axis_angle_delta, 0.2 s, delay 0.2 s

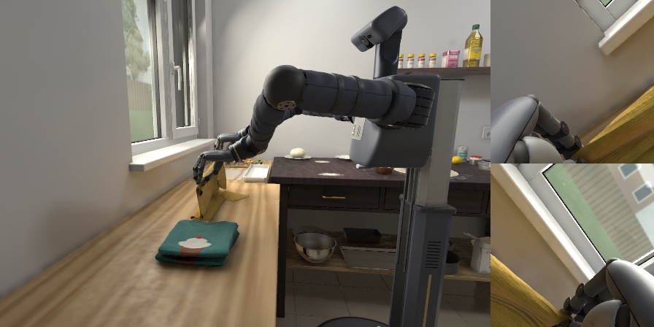R 662 -252 1028, 48 -25 -84, 88 10 47, 0, tips 15 38 124, 21 52 126, 2 47 126, -12 47 121, -28 49 110. L 639 119 995, 46 16 -88, -88 -9 -47, 0, tips 15 -36 125, 21 -50 126, 6 -50 127, -12 -47 122, -27 -49 109. Base. Camera 378 980 1206, 13 -98 -17, -99 -13 0

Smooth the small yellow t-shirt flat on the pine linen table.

right position: 0.1 -0.1 -0.2; rotation: 0.74 -0.21 -0.64 2.7; thumb: 0.5 3.8 -2.1; index: -0.2 -2.2 -1.1; middle: 0.4 -1.1 -0.7; ring: 0.0 0.0 0.0; little: 0.0 0.1 0.0
left position: 1.2 0.1 1.4; rotation: 0.78 -0.16 -0.60 2.7; thumb: 0.6 -4.1 -2.1; index: -0.3 2.3 -1.1; middle: -0.1 1.4 -0.8; ring: 0.0 0.0 0.0; little: 0.0 0.0 0.0
